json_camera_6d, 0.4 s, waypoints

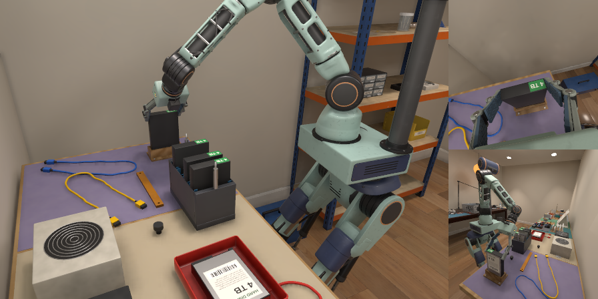R -212 -122 1167, -31 34 89, 90 -20 39, 101. Base. Camera 569, 1 -90 -44
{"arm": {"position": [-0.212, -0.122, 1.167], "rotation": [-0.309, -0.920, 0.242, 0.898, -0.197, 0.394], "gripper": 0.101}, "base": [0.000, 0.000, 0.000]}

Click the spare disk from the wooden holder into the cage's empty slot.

{"arm": {"position": [-0.201, -0.254, 1.080], "rotation": [-0.306, -0.922, 0.239, 0.897, -0.195, 0.396], "gripper": 0.091}, "base": [0.000, 0.000, 0.000]}
